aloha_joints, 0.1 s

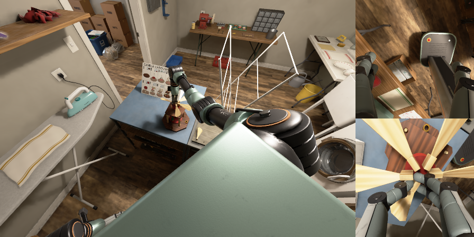R joints 42 19 51 19 -96 -161, 605 -390 1039, -1 9 -100, -87 50 5, 0, tips 0 -10 145, 12 6 147, -12 9 147. L joints -36 5 138 2 -102 92, 225 256 1011, 0 4 -100, -3 -100 -4, 126, tips 0 75 145, 12 -74 147, -12 -74 147. Torso joints 934. Base. Camera 110 -44 1684, 45 -35 -82, -61 -79 0
[-0.620, 0.084, 2.414, 0.027, -1.787, 1.599, 1.00, 0.000, 0.075, 0.145, 0.012, -0.074, 0.147, -0.012, -0.074, 0.147, 0.738, 0.324, 0.882, 0.328, -1.670, -2.817, 0.00, 0.000, -0.010, 0.145, 0.012, 0.006, 0.147, -0.012, 0.009, 0.147, 0.934, 0.000, 0.000, 0.000]

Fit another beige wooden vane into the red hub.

[-0.620, 0.082, 2.414, 0.026, -1.789, 1.597, 1.00, 0.000, 0.075, 0.145, 0.012, -0.074, 0.147, -0.012, -0.074, 0.147, 0.738, 0.324, 0.880, 0.328, -1.666, -2.818, 0.00, 0.000, -0.011, 0.145, 0.012, 0.007, 0.147, -0.012, 0.010, 0.147, 0.934, 0.000, 0.000, 0.000]
